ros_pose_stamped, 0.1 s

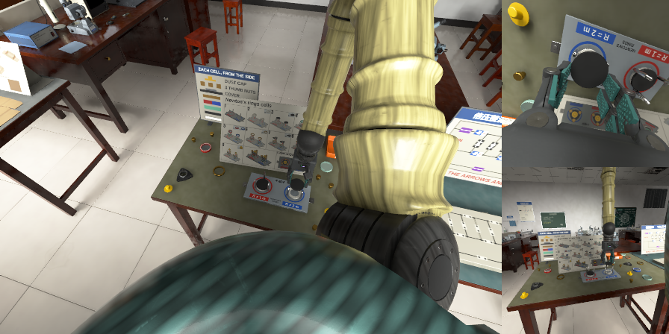R 378 -497 88, 0 0 -100, 81 59 0, 54. Base. Head -38 54. Camera 108 -46 833, 47 -36 -81, -62 -79 0
pose: {position: {x: 0.3781, y: -0.4969, z: 0.0879}, orientation: {x: -0.451, y: -0.892, z: 0.000, w: 0.002}}
gripper: {position: 0.0543}
base: {forward: 0.0000, left: 0.0000, turn_left: 0.000}
head: {pan: -0.663, tilt: 0.937}

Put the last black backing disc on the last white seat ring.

pose: {position: {x: 0.3785, y: -0.4983, z: 0.0854}, orientation: {x: -0.452, y: -0.892, z: -0.001, w: 0.003}}
gripper: {position: 0.0463}
